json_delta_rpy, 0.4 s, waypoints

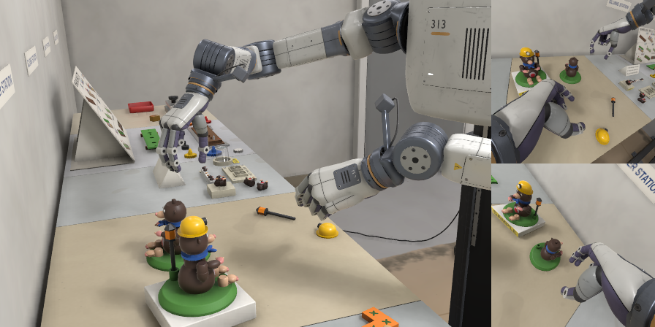R 576 -310 159, 0 5 -100, 99 11 0, 54, tips 15 12 124, 24 81 125, 7 82 125, -10 40 66, -22 39 60. L 463 -43 123, -33 -64 -69, -89 45 0, 34, tips 15 -13 125, 15 -81 125, 6 -44 74, -10 -40 66, -22 -39 59. Base. Camera 1062 562 470, -56 -77 -31, -80 60 -4

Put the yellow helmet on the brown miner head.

{"right": {"position": {"x": -32.3, "y": -42.4, "z": -1.2}, "rotation": {"roll": 18.7, "pitch": 2.0, "yaw": -17.7}, "thumb": {"thumb_x": 0.2, "thumb_y": -0.6, "thumb_z": 0.0}, "index": {"index_x": 0.0, "index_y": -0.2, "index_z": 0.0}, "middle": {"middle_x": 0.0, "middle_y": -0.1, "middle_z": 0.0}, "ring": {"ring_x": -0.1, "ring_y": 0.0, "ring_z": -0.4}, "little": {"little_x": 0.3, "little_y": 0.0, "little_z": 0.1}}, "left": {"position": {"x": -63.8, "y": -39.9, "z": -72.0}, "rotation": {"roll": 1.0, "pitch": -0.7, "yaw": -14.1}, "thumb": {"thumb_x": 0.1, "thumb_y": 0.0, "thumb_z": 0.0}, "index": {"index_x": 0.0, "index_y": -0.1, "index_z": 0.0}, "middle": {"middle_x": -0.4, "middle_y": 0.5, "middle_z": -0.6}, "ring": {"ring_x": 0.0, "ring_y": 0.0, "ring_z": 0.1}, "little": {"little_x": 0.2, "little_y": 0.0, "little_z": 0.1}}, "base": {"forward": -0.1, "left": -0.2, "turn_left": 0.0}}
